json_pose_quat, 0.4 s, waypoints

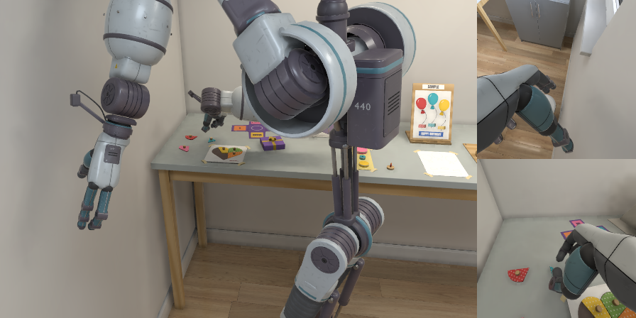R 740 -331 60, 44 1 -90, 3 -100 1, 6, tips 24 39 133, 26 77 136, 9 54 92. L 364 512 272, 58 18 -80, 75 -51 42, 119, tips 21 14 152, 30 -130 154, 6 -130 154. Base. Camera -440 938 788, 56 -69 -45, -79 -62 -2
{"right": {"position": [0.740, -0.331, 0.060], "rotation": [0.001, 0.974, 0.014, 0.226], "gripper": 0.006, "thumb": [0.024, 0.039, 0.133], "index": [0.026, 0.077, 0.136], "middle": [0.009, 0.054, 0.092]}, "left": {"position": [0.364, 0.512, 0.272], "rotation": [0.074, 0.813, 0.488, 0.310], "gripper": 0.119, "thumb": [0.021, 0.014, 0.152], "index": [0.030, -0.130, 0.154], "middle": [0.006, -0.130, 0.154]}, "base": [0.000, 0.000, 0.000]}

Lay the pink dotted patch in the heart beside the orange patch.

{"right": {"position": [0.729, -0.299, 0.089], "rotation": [-0.032, 0.962, 0.161, 0.219], "thumb": [0.024, 0.040, 0.133]}, "left": {"position": [0.365, 0.513, 0.272]}}
